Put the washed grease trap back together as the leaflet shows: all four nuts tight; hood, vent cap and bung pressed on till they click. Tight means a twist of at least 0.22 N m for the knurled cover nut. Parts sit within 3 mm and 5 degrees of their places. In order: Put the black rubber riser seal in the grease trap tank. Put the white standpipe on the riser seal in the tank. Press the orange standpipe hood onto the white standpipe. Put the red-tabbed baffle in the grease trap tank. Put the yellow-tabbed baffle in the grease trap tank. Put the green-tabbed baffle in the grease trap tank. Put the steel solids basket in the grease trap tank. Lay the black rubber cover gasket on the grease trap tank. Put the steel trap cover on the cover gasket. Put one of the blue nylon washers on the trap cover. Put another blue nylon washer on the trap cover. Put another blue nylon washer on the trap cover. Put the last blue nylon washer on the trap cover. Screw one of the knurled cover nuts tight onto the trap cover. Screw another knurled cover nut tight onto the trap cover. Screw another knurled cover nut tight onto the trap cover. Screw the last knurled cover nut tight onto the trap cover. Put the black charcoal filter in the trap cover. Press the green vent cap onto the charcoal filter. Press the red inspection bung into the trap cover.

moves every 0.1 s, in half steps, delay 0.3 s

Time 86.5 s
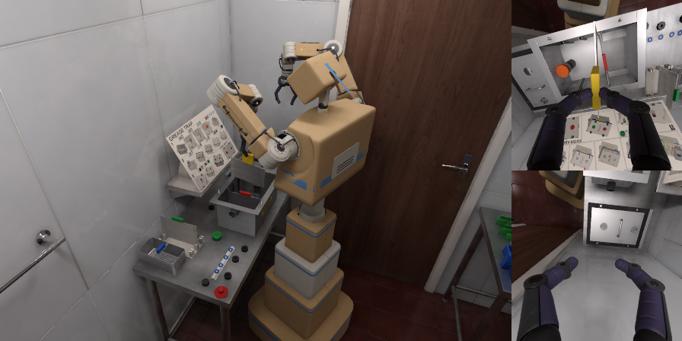C533 R540666675500600500405500532055t500464646i500535646e591594649 L492696589498600502447501415006t500510645i500488646e473603540

hold
hold
hold
L500496498502500500500
hold
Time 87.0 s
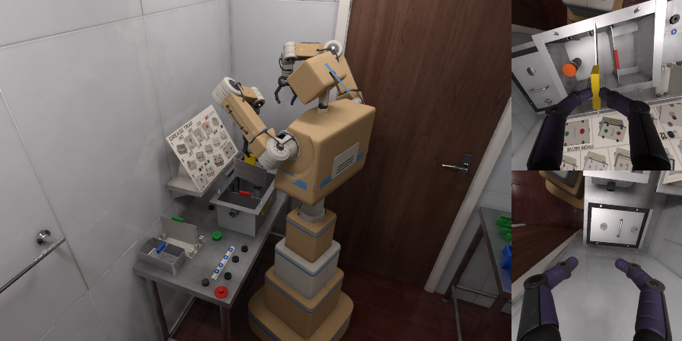C533 R540666675500600500405500532055t500464646i500535646e591594649 L493701594498600503446501416006t500510645i500488646e474607546

L500500496
L502504496
L502506496500500498500
L500508496
L498508496
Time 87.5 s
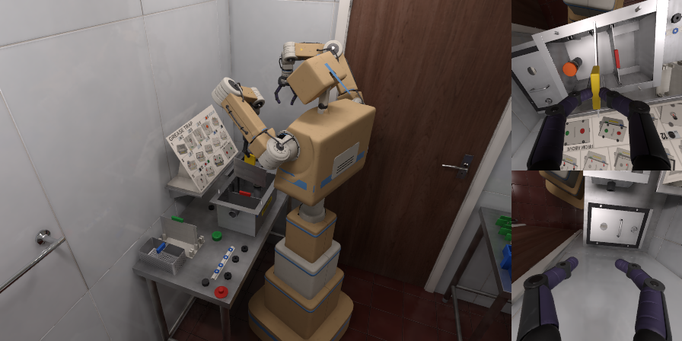C533 R540666675500600500405500532055t500464646i500535646e591594649 L493702594498600504446502416006t500510645i500488646e474607546

L500508496502500500500
L500508496
L502508496
L502508496
L500508498
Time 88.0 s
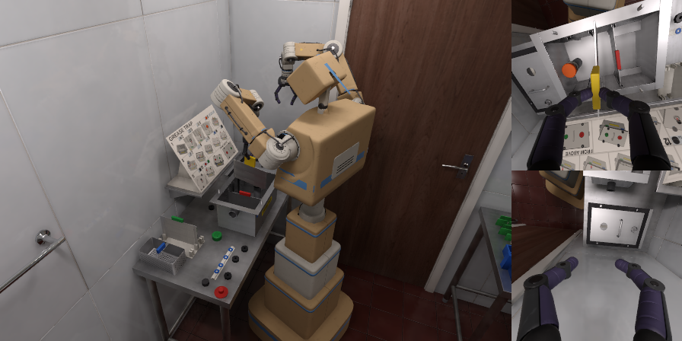C533 R540666675500600500405500532055t500464646i500535646e591594649 L493705594499600504446503416006t500510645i500488646e473609546

L500506498500494500500
L500502496500486500500
L502498496500478500500
L502498496500476500500
L500500496500480500500
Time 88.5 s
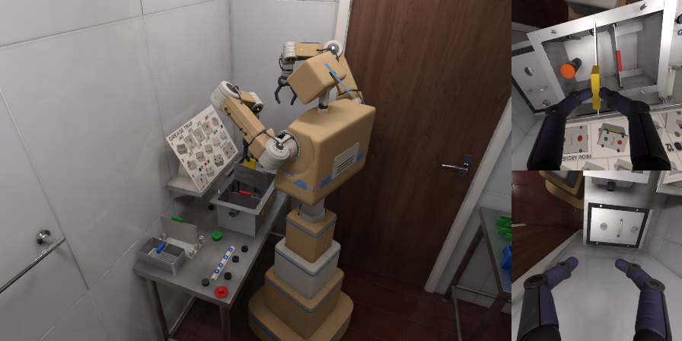C533 R540666675500600500405500532055t500464646i500535646e591594649 L493708594499600504450503413006t500510645i500488646e472611547

L500504496
L500506498502496500500
L502508498502498500500
L500508496
L500508496
